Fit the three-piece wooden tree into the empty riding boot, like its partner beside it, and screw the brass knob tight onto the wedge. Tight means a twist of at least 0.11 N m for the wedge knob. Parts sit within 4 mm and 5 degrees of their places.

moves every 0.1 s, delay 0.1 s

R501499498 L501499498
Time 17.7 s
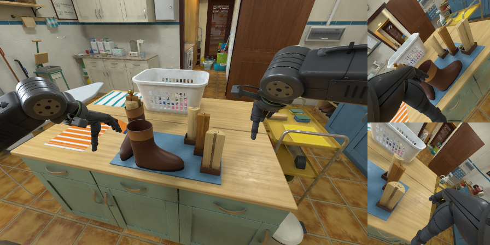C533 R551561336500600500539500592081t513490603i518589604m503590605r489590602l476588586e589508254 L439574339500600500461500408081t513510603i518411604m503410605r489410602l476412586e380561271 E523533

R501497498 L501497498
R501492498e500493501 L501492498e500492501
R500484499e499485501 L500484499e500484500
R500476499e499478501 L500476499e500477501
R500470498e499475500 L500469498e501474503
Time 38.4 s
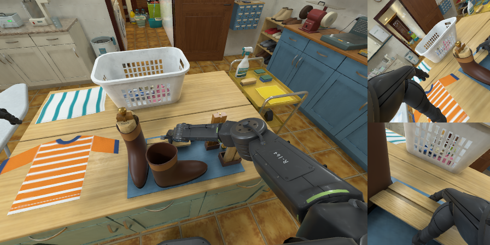C548 R480666361471595485485511598076t512498604i520585605m505586605r492534556l482533550e547582307 L392568300500600500509500400081t513511603i520411604m505410605r491467555l482468551e372555211 E494548

Rt500501500m500495500
Rm500495500
Rm500495500
Rm500495500
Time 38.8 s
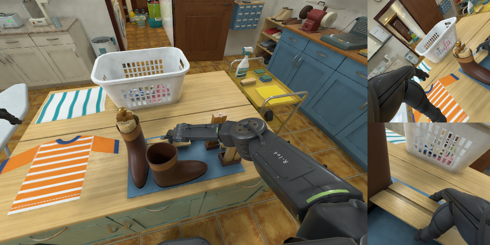C548 R480666361471595485485511598073t512499604i520588605m505580605r492534556l482533550e547582307 L392568300500600500509500400081t513511603i520411604m505410605r491467555l482468551e372555211 E494548

Rm500495500
Rt500503500m500499500
Rt500513501i499495502m500496500r500500499l500500499
Rt501523500i499490503m500491500r500500497l500500498
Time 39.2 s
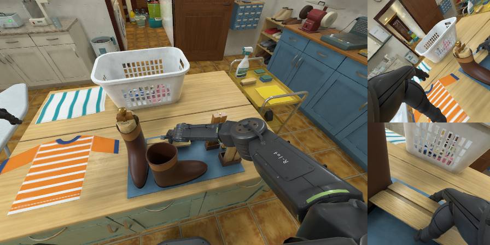C548 R480666361471595485485511598071t512500604i520588605m505578605r492534556l482533550e547582307 L392568300500600500509500400081t513511603i520411604m505410605r491467555l482468551e372555211 E494548

Rt501529498i499486503m500486499l501500498
Rl501500498
Rm500485498r499500498l501501498
Rr499500498l500500498
Rr500500498l500500498
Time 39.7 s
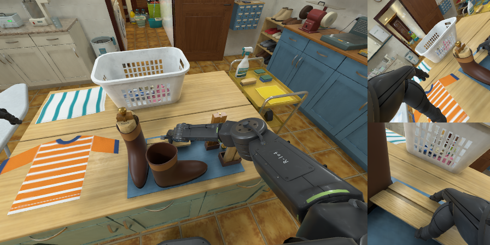C548 R480666361471595485485511598066t512502605i520584606m505577605r491534551l482533546e547582307 L392568300500600500509500400081t513511603i520411604m505410605r491467555l482468551e372555211 E494548

hold
Rr500500498l500500498
hold
L501500499500500499500
Rr500501498l500501499 L501500499500499498500
L501501500501499497500e500506500
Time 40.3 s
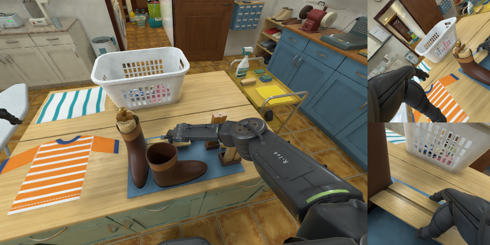C548 R480666361471595485485511598066t512502605i520584606m505577605r492534549l482533544e547582307 L392569300501600500510500400081t513511603i520411604m505410605r491467555l482468551e372555211 E494548

L502502500501499496500e500508500
L502503500501498495500
L503504501501498494500e501508502
L503505502502498492500e502512503
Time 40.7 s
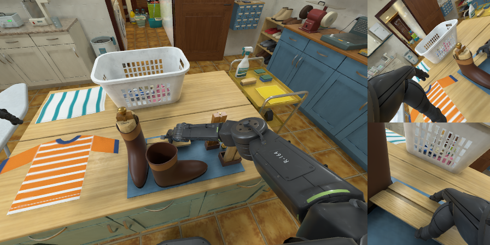C548 R480666362471595485485511598066t512502605i520584606m505577605r492535548l482534543e548582307 L393569300507600501512500401081t513511603i520411604m505410605r491467555l482468551e372557211 E494548

L505505503502498491500e501515502
L506506504502498490500e501517503
L508507506502499489500e501518506
L511506509502500487500e502521510
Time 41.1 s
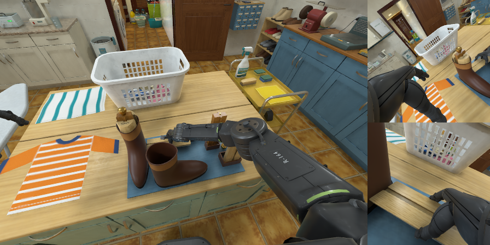C548 R480666362471595485485511598066t512502605i520584606m505577605r492535548l482534543e548582307 L394572302519598503514501401081t513511603i520411604m505410605r491467555l482468551e373563213 E494548

L515506511503501486500e503521512
L519506513503501485500e503520514
L523505515503502485500e503521518
L527504518502504485500e503522523
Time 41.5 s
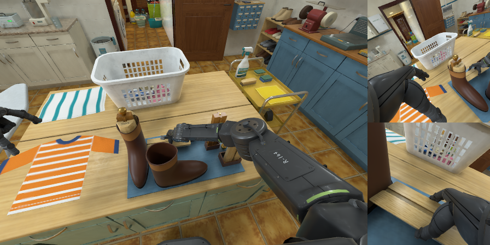C548 R480666361471595485485511598066t512502605i520584606m505577605r492535548l482534543e547582307 L401574307536593506513501401081t513511603i520411604m505410605r491467555l482468551e374571217 E494548

L532501521503505485500e504521528
L537498523502507485500e505520533
L542495523502508486500e506517537
L547492524502510487500e506512540
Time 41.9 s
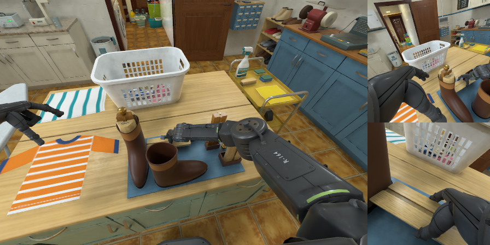C548 R480666361471595485485511598066t512502605i520584606m505577605r492535548l482534543e547582307 L413574315552585504505501400081t513511603i520411604m505410605r491467555l482468551e375577228 E494548

L551489524502512488500e507508543
L554485523502513490500e507502546
Ri500490502r500501499l500501500 L557482520501514492500e508497548
L559480518501514495500e509490549
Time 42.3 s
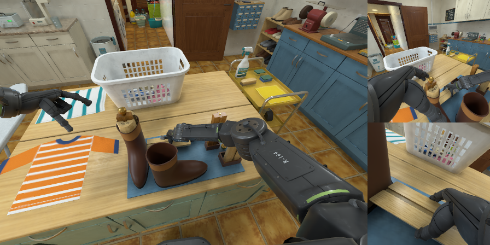C548 R480666361471595485485511598066t512502605i520584606m505577605r492535547l482534543e547582307 L431570323562578496490502401081t513511603i520411604m505410605r491467555l482468551e378578244 E494548

L560479515501514497500e510483549
L559478512501513500500e510475547
L557479508500512503500e510468544
L553480505500511506500e511462541
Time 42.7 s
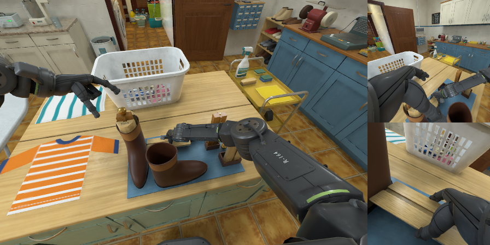C548 R480666361471595485485511598066t512502605i520584606m505577605r492536547l482535543e547582307 L449563327561578487476503403081t513511603i520411604m505410605r491467555l482468551e380573256 E494548

L548483503500510508500e511457536
L542485501500508511500e512451531
L535488501501506513500e512448526
L528489501501503514500e513444519
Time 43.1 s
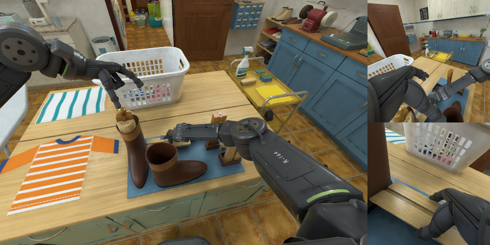C548 R479667361471595485485511598066t512502605i520584606m505577605r492536547l482535543e547582306 L466558328549585479463498407081t513511603i520411604m505410605r491467555l482468551e385554272 E494548

L520491502501501515500e513444513
L511491503502498516500e513445507
L503491505502495516500e513445501
L496490506503493516500e513447496
